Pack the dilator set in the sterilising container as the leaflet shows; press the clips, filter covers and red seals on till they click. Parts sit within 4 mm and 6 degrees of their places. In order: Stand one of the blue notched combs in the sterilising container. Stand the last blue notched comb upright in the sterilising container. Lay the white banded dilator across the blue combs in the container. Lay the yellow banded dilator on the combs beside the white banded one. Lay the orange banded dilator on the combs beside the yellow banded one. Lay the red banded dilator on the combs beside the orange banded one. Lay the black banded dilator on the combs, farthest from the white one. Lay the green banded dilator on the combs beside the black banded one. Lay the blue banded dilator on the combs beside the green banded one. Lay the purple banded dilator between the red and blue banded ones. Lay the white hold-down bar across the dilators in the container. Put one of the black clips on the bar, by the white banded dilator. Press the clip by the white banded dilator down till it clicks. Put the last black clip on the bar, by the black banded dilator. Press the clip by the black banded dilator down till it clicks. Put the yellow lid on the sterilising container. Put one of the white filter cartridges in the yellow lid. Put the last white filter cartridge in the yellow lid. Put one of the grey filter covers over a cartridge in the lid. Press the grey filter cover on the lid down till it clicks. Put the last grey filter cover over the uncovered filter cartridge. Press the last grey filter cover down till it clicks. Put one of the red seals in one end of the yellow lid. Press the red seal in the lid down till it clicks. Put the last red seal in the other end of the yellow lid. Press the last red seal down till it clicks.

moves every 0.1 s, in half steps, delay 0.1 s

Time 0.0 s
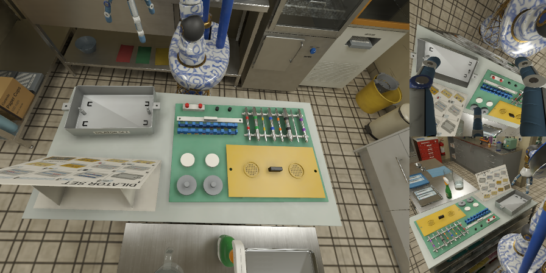C565 R448601395499600500600501492142t500418647i571541647m429541647e484560465

hold
R500500500500528500500t500506500i495497500m505497500
R500500500500570500500t500512500i490494500m510494500
R500500500500596500500t500511500i490494500m510494500
R500500500500604500500t500509499i491495499m509495499
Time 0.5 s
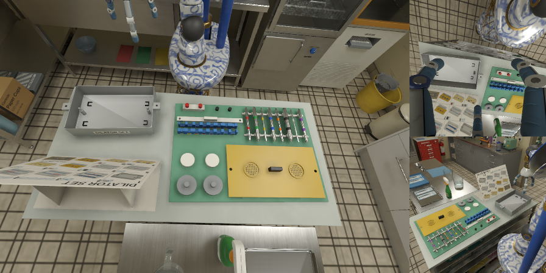C565 R448601395499600500591501458129t500427647i563536647m437536647e485560465

R500500500500604500500t500506500i491495500m509495500
R500500500500604500500t500505500i490495500m510495500
R500498500500604500500t500506500i490494500m510494500
R500498500500602500500t500507500i490494500m510494500
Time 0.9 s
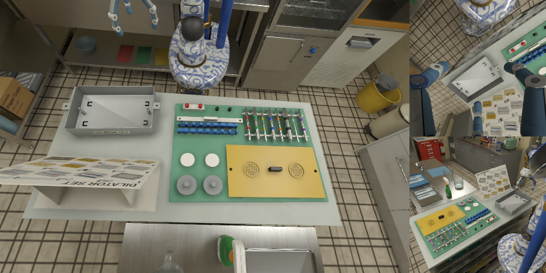C565 R449601395499600500532501405107t500436647i552530647m448530647e488559463

R500500500500574500500t500508500i490494500m510494500
R500500500500532498500t500508500i490494500m510494500
Rt500508500i490494500m510494500
Rt500508500i490494500m510494500
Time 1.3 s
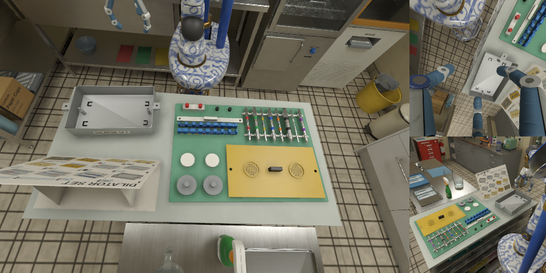C565 R449601395499600500488500401082t500445647i540523647m460523647e490559462

Rt500508500i489494500m511494500
Rt500511500i489494500m511494500
R500498500t500512500i489494500m511494500
R500488500t500512500i495497500m505497500e497488503
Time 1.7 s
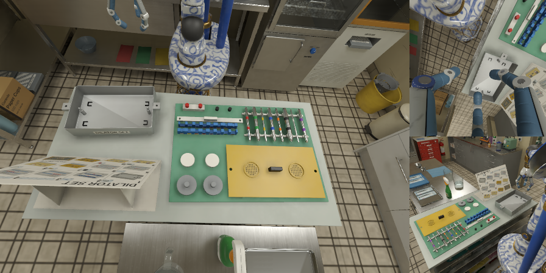C565 R449601395500600500489500401055t500457647i527516647m473516647e490559462

R500472500t500512500i495497500m505497500e497472503
R498458500t500513500e500460500
R500450500t500506498i490494496m510494496e501458498
R500450498t500517493i476486487m524486487e500458498
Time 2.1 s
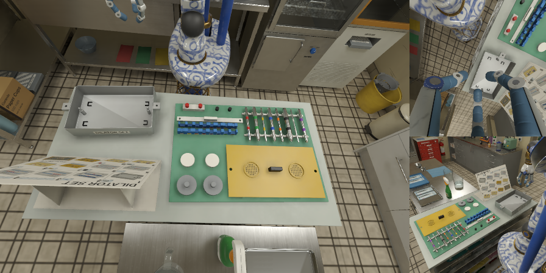C565 R448594395499600500489500401035t500473647i521512647m479512647e489554462

R500456498t500502499i498499499m502499499e500460500
R500460500t500510497i492495496m508495496e500460500
R500466500t500495504i513508506m487508506e501460504
R500478500e501464506
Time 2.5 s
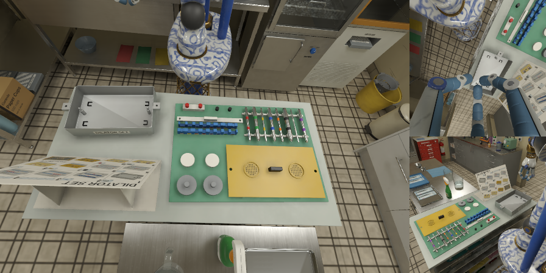C565 R449584395500600500489500401010t500482643i509505642m491505642e489545462

R500492500t500494503
hold
hold
hold
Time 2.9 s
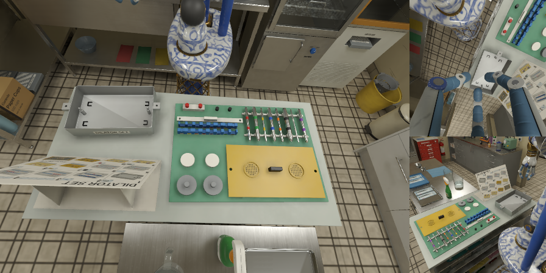C565 R449582395499600500489500401031t500476647i520512646m480512646e489540462

hold
R501500498500500502500
R507508478501498504500
R519526442501496506500
R537552398500496510500
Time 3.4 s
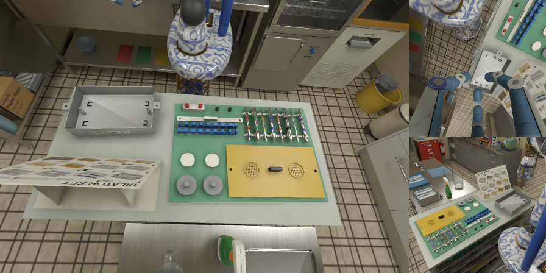C565 R450584391497600501490500401031t500476647i520512646m480512646e490540461

R559582364499494513500
R586616345499490511500
R610646343497488505500
R632670356496490501500e524528379
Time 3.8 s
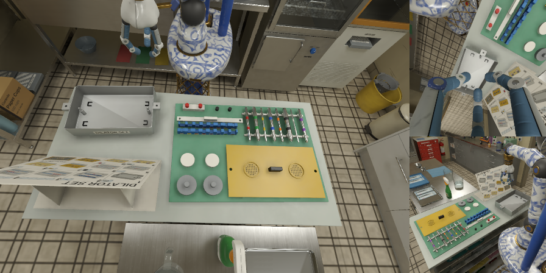C565 R465605361489599501496501400031t500476647i520512646m480512646e493540442

R646684384497492495500e521536386
R647682419495494489500e522542398
R636662452497496486500e523544416
R614630478499498486500e517538436
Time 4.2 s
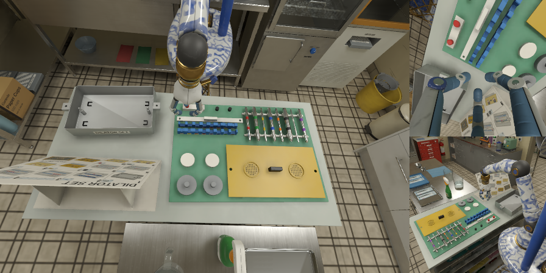C565 R496644338493600501502501400031t500476647i520512646m480512646e499548415

R583592494497498488500e512528458
R546548501498500492500e505514480
R517514502
hold
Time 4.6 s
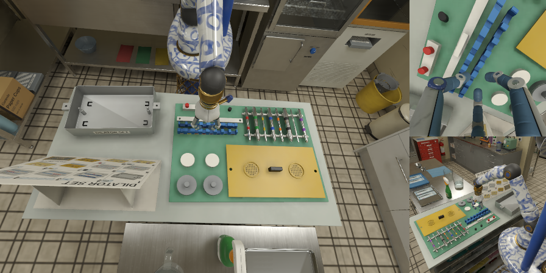C565 R511661336499600501502501400031t500476647i520512646m480512646e502555404

R500500500
hold
R498504500
R498514500
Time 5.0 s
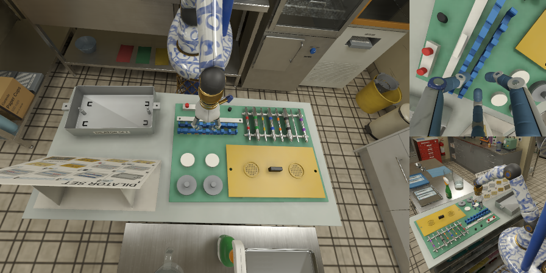C565 R511661336500600500502500400031t500476647i520512646m480512646e502555404

R500524500
R500528500
R500522500
R500512500
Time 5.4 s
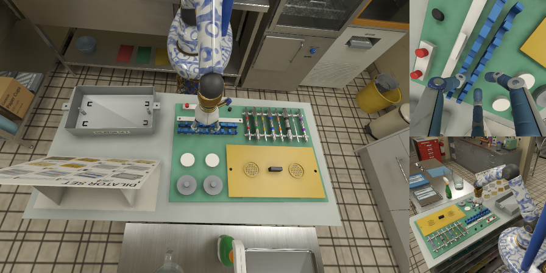C565 R511667336500600500502500400031t500476647i520512646m480512646e502557402

hold
hold
hold
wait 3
R500520498498498500500
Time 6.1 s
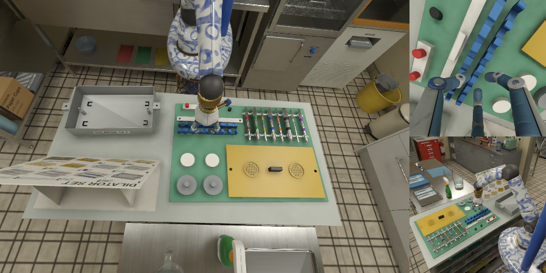C565 R511668336500600500502500400031t500476647i520512646m480512646e502557401

R501540494499496502500
R501544496499498502500
R501538498
R500522502
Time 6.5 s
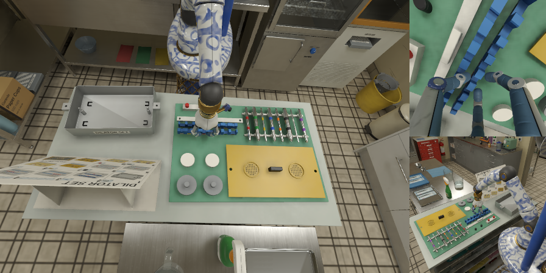C565 R511676335499600499504499400031t500477647i520512646m480512646e503560398

hold
hold
R498500500t500502500i499499500m502499500
Rt500504500i497498500m503498500
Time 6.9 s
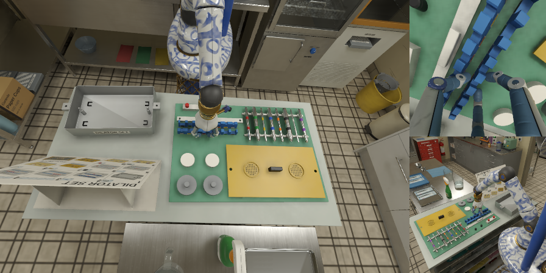C565 R511677335499600499504499400031t500477646i520512646m480512646e503561397

Rt500504500m503498500
Rt500504500i496498500m504498500
Rt500504500i496498500m504498500
Rt500499500i496498500m504498500
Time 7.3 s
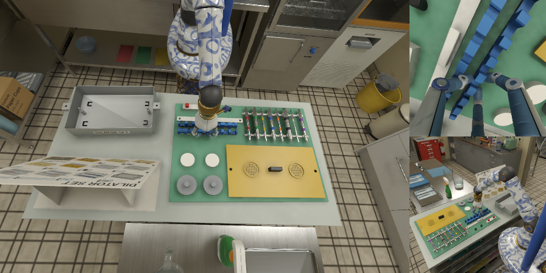C565 R511677335499600499504499400022t500482646i517510646m483510646e503561397

Rt500499500i496497500m499500500
R500500500i496497500
Ri496496500
Ri495496500
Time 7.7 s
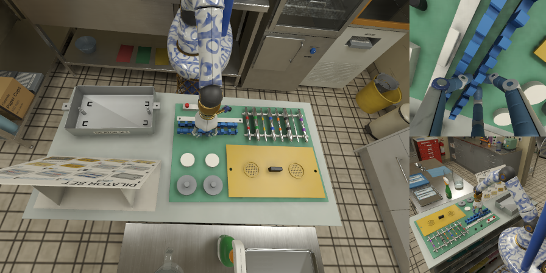C565 R511677335499600499504499400020t500481647i514509647m484510647e503561397

Ri495496499
Ri494496499
Rt500504499i495496497m504498499
Rt500509496i490493493m510494495
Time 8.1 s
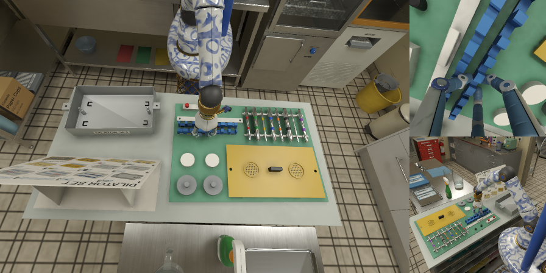C565 R511677335499600499504499400019t500480647i510507648m483510647e503561397

Rt500514494i485489490m515491492
Rt500514494i486489490
Ri487489491
Rt500510496i493492495m502496499
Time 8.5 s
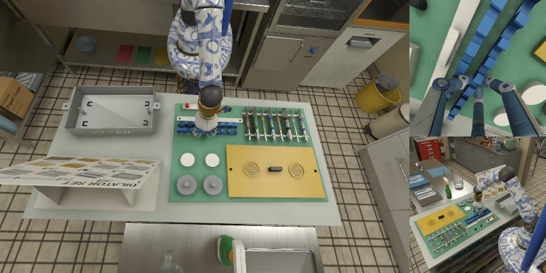C565 R511678335499600499504499400009t500482646i505507645m492507643e503561397

Ri493491495
Ri494491495
hold
R500496500
